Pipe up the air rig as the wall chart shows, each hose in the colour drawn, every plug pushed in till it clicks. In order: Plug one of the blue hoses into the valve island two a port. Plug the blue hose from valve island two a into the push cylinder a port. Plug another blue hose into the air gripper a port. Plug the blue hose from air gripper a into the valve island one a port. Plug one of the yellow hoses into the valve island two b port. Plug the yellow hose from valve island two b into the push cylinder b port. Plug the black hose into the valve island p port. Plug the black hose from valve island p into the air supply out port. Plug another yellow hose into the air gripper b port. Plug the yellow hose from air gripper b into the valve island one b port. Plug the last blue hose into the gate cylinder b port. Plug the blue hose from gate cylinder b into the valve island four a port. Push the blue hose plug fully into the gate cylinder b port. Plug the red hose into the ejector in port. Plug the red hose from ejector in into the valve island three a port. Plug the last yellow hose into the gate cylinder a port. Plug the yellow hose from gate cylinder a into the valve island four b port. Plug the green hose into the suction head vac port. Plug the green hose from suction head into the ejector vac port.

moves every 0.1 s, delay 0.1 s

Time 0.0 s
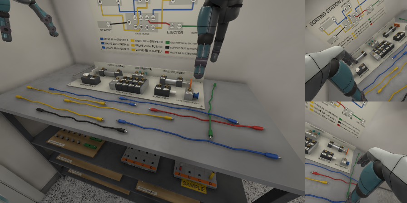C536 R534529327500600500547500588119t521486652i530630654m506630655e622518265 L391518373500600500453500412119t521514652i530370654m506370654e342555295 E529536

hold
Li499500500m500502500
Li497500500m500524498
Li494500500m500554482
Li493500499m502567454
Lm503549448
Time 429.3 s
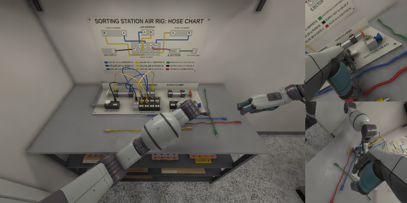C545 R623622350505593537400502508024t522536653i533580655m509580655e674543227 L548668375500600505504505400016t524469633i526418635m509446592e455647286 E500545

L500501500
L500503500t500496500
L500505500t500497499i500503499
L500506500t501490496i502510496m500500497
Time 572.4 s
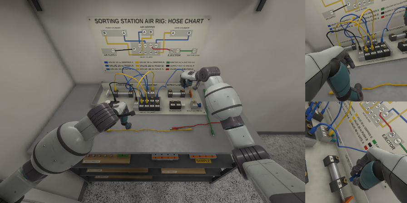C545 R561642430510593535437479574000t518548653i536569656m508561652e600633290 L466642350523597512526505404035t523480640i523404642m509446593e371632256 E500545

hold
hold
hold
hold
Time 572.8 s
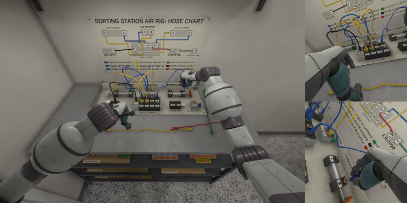C545 R561642430510593535437479574000t518548653i536569656m508561652e600633290 L466642350523597512526505404035t523480640i523404642m509446593e371632256 E500545

hold
hold
hold
hold
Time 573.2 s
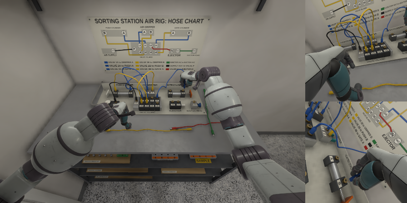C545 R561642430510593535437479574000t518548653i536569656m508561652e600633290 L466642350523597512526505404035t523480640i523404642m509446593e371632256 E500545

hold
hold
hold
hold
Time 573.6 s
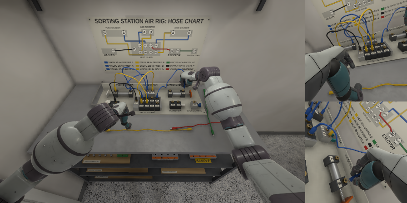C545 R561642430510593535437479574000t518548653i536569656m508561652e600633290 L466642350523597512526505404035t523480640i523404642m509446593e371632256 E500545

hold
hold
hold
hold
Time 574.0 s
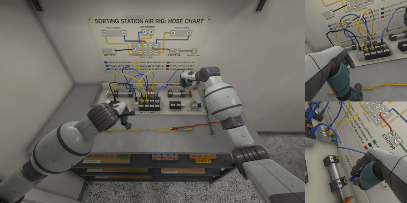C545 R561642430510593535437479574000t518548653i536569656m508561652e600633290 L466642350523597512526505404035t523480640i523404642m509446593e371632256 E500545

hold
hold
hold
hold
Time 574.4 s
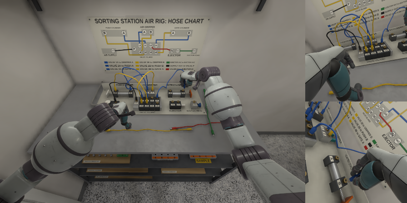C545 R561642431510593535437479574000t518549653i536569656m508561652e600633290 L466642350523597512526505404035t523480640i523404642m509446593e371632256 E500545

R500501499502500502500
R500503497505500504500
R500506495508500506500
R500506494509500507500
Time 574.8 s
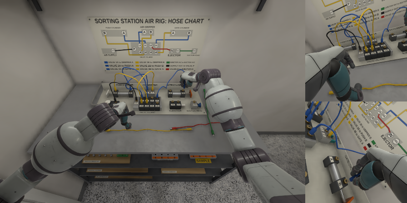C545 R561643430507592539438473573000t518549653i536569656m508561652e601634288 L467642350524597511526505404035t523480640i523404642m509446593e371632256 E500545

R500505496508500507500e496515481
R500503499
R499503502
R499503504
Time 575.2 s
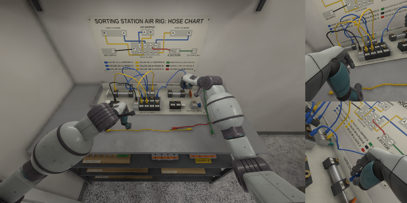C545 R561644429500588547440462571000t518549653i536569656m508561652e600640282 L466642350523597512526505404035t523480640i523404642m509446593e371632256 E500545

R500503504
R500502503
R500501503
R500502503
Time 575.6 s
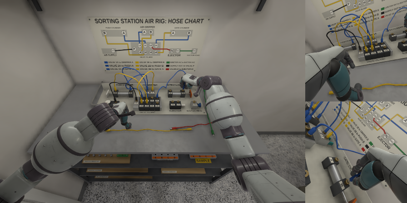C545 R561645431500588547440462571000t518549653i536569656m508561652e599639282 L466642350523597512526505404035t523480640i523404642m509446593e371632256 E500545

R500502503
R500503503
R499503503
R500503502
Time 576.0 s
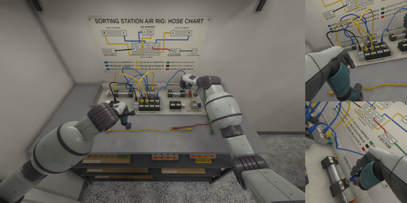C545 R561646432500588547440462571000t518549653i536569656m508561652e599639283 L466642350523597512526505404035t523480640i523404642m509446593e371632256 E500545

R500504503
R500501500
hold
R500500499
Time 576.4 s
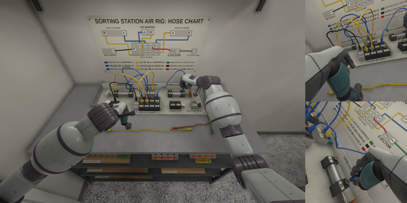C545 R561646432500588547440463571000t518549653i536569656m508561652e599639284 L466642350523597511526505404035t523480640i523404642m509446593e371632256 E500545

hold
hold
hold
R500502502
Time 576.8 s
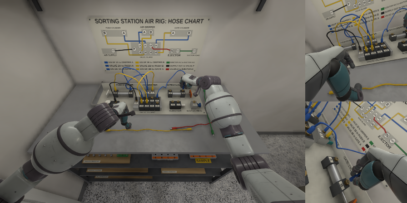C545 R561646432500588547440463571000t518549653i536569656m508561652e599639283 L466642350523597512526505404035t523480640i523404642m509446593e371632256 E500545

R500503502
R500504502
R500504502
R500506501
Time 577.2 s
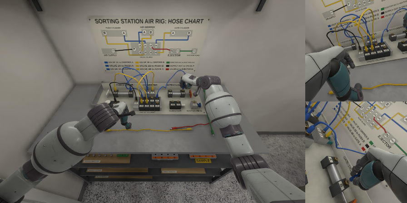C545 R561646433500588547440462571000t518549653i536569656m508561652e599639284 L467642350523597512526505404035t523480640i523404642m509446593e371632256 E500545

R500509500
R500509500
hold
hold
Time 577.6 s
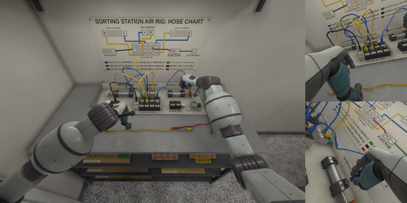C545 R561646433500588548440462570000t518549652i536569656m508561652e599639284 L467642350524597512526505404035t523480640i523404642m509446593e372632257 E500545

hold
hold
hold
hold
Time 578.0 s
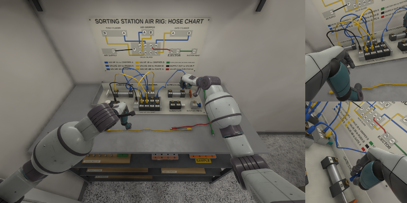C545 R561646433500588548440462570000t518549652i536569656m508562652e599639284 L467642350524597512526505404035t523480640i523404642m509446593e372632256 E500545

hold
hold
R500504502
R500499501
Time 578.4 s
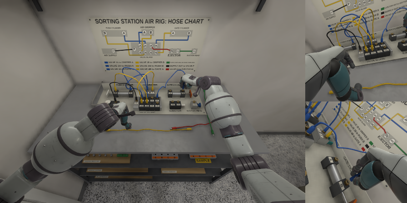C545 R561646432500588548440462570000t518549652i536569656m508562652e599639284 L467642350523597512526505404035t523480640i523404642m509446593e372632256 E500545

R500498500
R500498499
R500499498
hold
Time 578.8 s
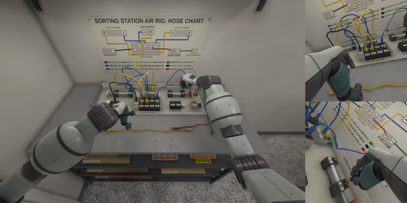C545 R560645431500588547440462571000t518549652i536569656m508561652e599639283 L466642350523597512526505404035t523480640i523404642m509446593e371632256 E500545

hold
hold
hold
hold
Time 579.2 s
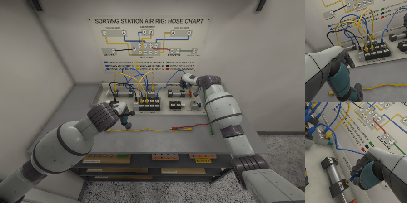C545 R560645431500588547440462571000t518549652i536569656m508561652e599639283 L466642350523597512526505404035t523480640i523404642m509446593e371632256 E500545

hold
R500502500
hold
hold
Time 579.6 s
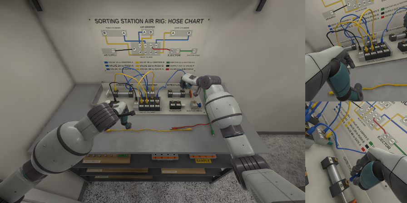C545 R561645432500588547440462571000t518549652i536569656m508561652e599639283 L466642350523597512526505404035t523480640i523404642m509446593e371632256 E500545

hold
hold
hold
hold
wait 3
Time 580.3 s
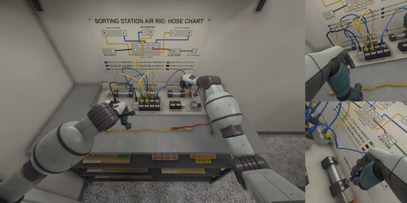C545 R561645431500588547440462571000t518549652i536569656m508561652e599639283 L466642350523597512526505404035t523480640i523404642m509446593e371632256 E500545

hold
hold
hold
hold
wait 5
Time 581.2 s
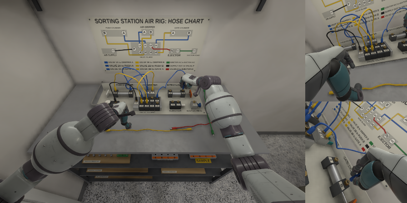C545 R561646431500588547440462571000t518549652i536569656m508561652e599639283 L466642350523597512526505404035t523480640i523404642m509446593e371632256 E500545

hold
hold
hold
hold
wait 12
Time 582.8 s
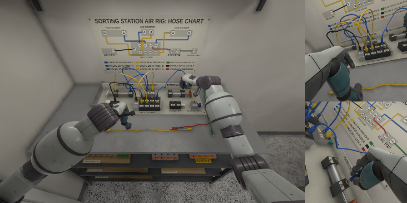C545 R561646431500588547440462571000t518549652i536569656m508561652e599639283 L466642350523597512526505404035t523480640i523404642m509446593e371632256 E500545

hold
hold
hold
hold
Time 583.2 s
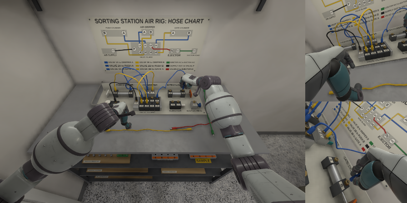C545 R561646431500588547440462571000t518549652i536569656m508561652e599639283 L466642350523597512526505404035t523480640i523404642m509446593e371632256 E500545

hold
hold
hold
hold
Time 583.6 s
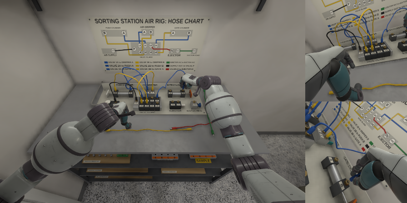C545 R561646431500588547440462571000t518549652i536569656m508561652e599639283 L466642350523597512526505404035t523480640i523404642m509446593e371632256 E500545

hold
hold
R500500499
R500500497
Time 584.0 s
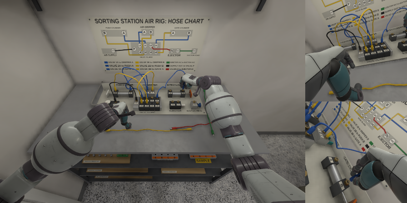C545 R561646431500588547440462571000t518549652i536569656m508561652e599639283 L466642350523597512526505404035t523480640i523404642m509446593e371632256 E500545

R500502498
R500503499
R500505500
R500507500
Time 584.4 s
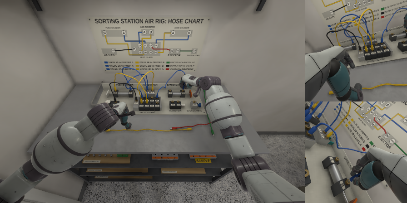C545 R560646431500588547440462571000t518549652i536569656m508561652e599639282 L466642350523597512526505404035t523480640i523404642m509446593e371632256 E500545

hold
hold
hold
hold
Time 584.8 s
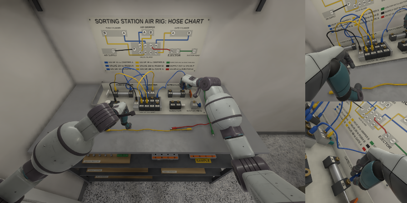C545 R561647431500588547440462570000t518549652i536569656m508561652e599640282 L467642350523597512526505404035t523480640i523404642m509446593e371632256 E500545

R500505501500500501500t506523491i495483494m499491496
R500506501t506524491
R500508501499500501500
R501509501498500501500
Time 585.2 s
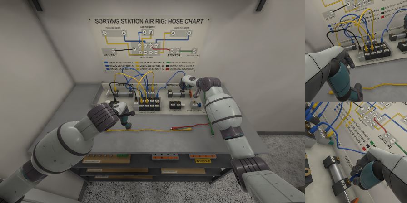C545 R561647431499588548440461570000t518549652i536569656m508561653e599640282 L467642350523597512526505404035t523480640i523404642m509446593e371632256 E500545

hold
hold
R500508502
hold
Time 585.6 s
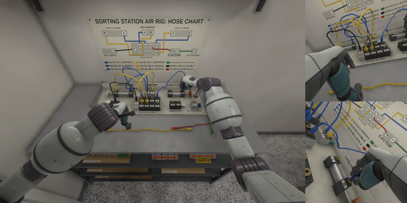C545 R561648431498588547441461571000t518550652i536569656m508562653e599640282 L467642350524597512526505404035t523480640i523404642m509446593e372632256 E500545

R500507502
R499504501t506515494i496489495m500496497
R498501501t504500499i498502499m501508501
R498500501t504489501i498507499m501515502
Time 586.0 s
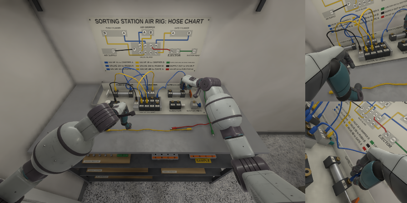C545 R561648431498589546441462571000t518550652i536569656m508562653e599640283 L467642350523597512526505404035t523480640i523404642m509446593e371632256 E500545

Rt504487501i498509499m501517502
R499498503499500498500t503487502i499508499m500517503
R499497503498500496500t501495500i499504499m500509501
R499496504497500493500t500499500i500501500m500501500
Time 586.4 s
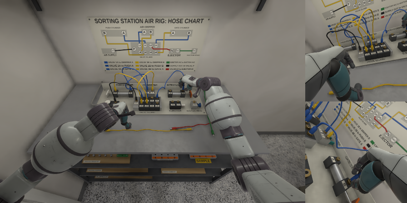C545 R560648431499589546440463571020t521538653i534578655m509578654e599639283 L466642350523597512526505404035t523480640i523404642m509446593e371632256 E500545

R500497503496500490500i500499500m500497500
R500495504495500489500
R499496503495500490500t500501500
R499498501497500494500
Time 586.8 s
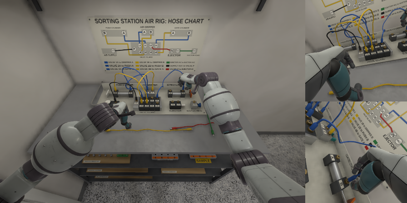C545 R560646432510591541436474573021t521537653i534579655m509579655e599636288 L466642350523597512526505404035t523480640i523404642m509446593e371632256 E500545

hold
hold
hold
hold
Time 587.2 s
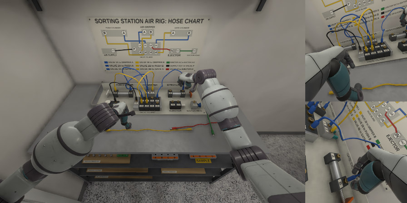C545 R560645432515591539435480573020t522538653i534579655m509578655e599634290 L467642350523597512526505404035t523480640i523404642m509446593e371632256 E500545

hold
R500500500t500502500i500497500m500496499
R501500500t500504500i500495500m500494499
Ri500495500m500495500
Rt500504500i500495500m500496500
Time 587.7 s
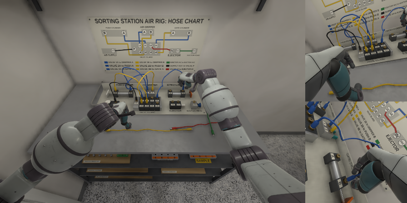C545 R561645432515591539435480573014t522540653i534575655m509574654e599634290 L466642350523597512526505404035t523480640i523404642m509446593e371632256 E500545

Rt500504500i500495500m500496500
Ri500495500m500495500
Rt500499500i499500500m500495500
Rm500495500
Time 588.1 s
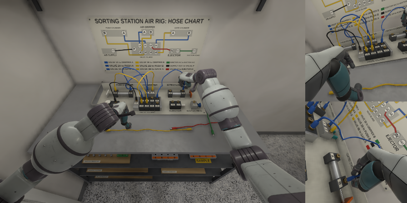C545 R561645432515591539435479573007t521543653i534571655m509569654e599634290 L466642350523597512526505404035t523480640i523404642m509446593e371632256 E500545

Rm500495500
Rm500495500
Ri500499500m500498500
Rt501512497i499493498m499496497
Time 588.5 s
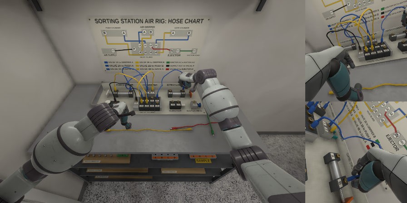C545 R561645432515591539435480573005t521542653i533572655m509563655e599634290 L466642350523597512526505404035t523480640i523404642m509446593e371632256 E500545

Rt502524492i498487495m499492494
Rt504531488i498484494m498488493
hold
Rt505526489i497483494
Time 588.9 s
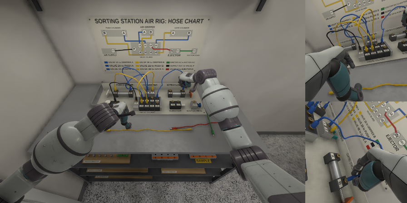C545 R561645432515591539435480573000t520549652i534571655m507558651e599634290 L466642350523597512526505404035t523480640i523404642m509446593e371632256 E500545

hold
Rt505525489
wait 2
R502503499500500502500t505526489i496481493m502492496
R503505499501500505500
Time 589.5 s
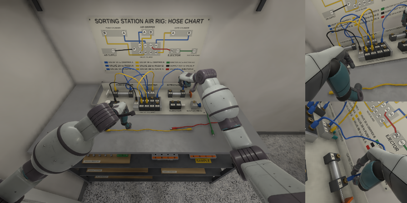C545 R560645432515591539435479573000t520550651i535572655m505557651e599634290 L467642350523597512526505404035t523480640i523404642m509446593e371632256 E500545

R504508499501500505500t505527488i495481492
R503511500500500503500i494480492m501490494
R502513500499500502500
R502515501498500502500
